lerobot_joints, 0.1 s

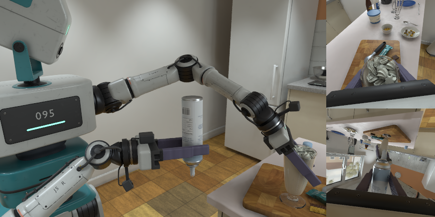R joints 50 -3 -67 102 4 -38 36, 450 289 241, 50 87 0, -86 50 -8, 53. L joints -52 121 35 79 -103 44 -123, 633 569 128, 58 34 -74, 50 -87 0, 84. Torso joints 380. Camera 856 -176 533, -73 61 -30, 65 76 -2
{"right_j1.pos": 50.5, "right_j2.pos": -3.2, "right_j3.pos": -66.9, "right_j4.pos": 102.3, "right_j5.pos": 3.7, "right_j6.pos": -38.1, "right_j7.pos": 36.4, "right_grip.pos": 41, "left_j1.pos": -51.9, "left_j2.pos": 120.7, "left_j3.pos": 35.1, "left_j4.pos": 79.2, "left_j5.pos": -103.1, "left_j6.pos": 44.4, "left_j7.pos": -123.1, "left_grip.pos": 66, "t1.pos": 380.3}

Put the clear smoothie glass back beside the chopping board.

{"right_j1.pos": 50.5, "right_j2.pos": -3.1, "right_j3.pos": -66.9, "right_j4.pos": 102.4, "right_j5.pos": 3.8, "right_j6.pos": -38.1, "right_j7.pos": 36.3, "right_grip.pos": 33, "left_j1.pos": -52.1, "left_j2.pos": 120.7, "left_j3.pos": 35.0, "left_j4.pos": 79.3, "left_j5.pos": -103.2, "left_j6.pos": 44.2, "left_j7.pos": -122.8, "left_grip.pos": 97, "t1.pos": 380.5}
